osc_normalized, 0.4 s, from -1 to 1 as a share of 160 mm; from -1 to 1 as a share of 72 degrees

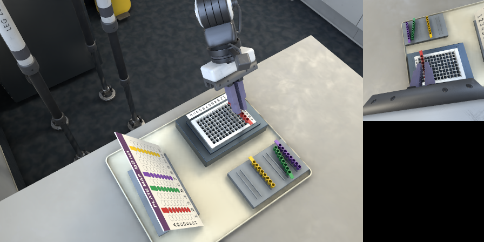R 755 145 79, 54 -5 -84, -9 -100 0, 8. Camera 988 -215 679, -40 33 -85, 63 78 0

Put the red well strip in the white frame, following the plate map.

[-0.015, 0.014, -0.032, 0.000, 0.000, -0.014, 0.88]
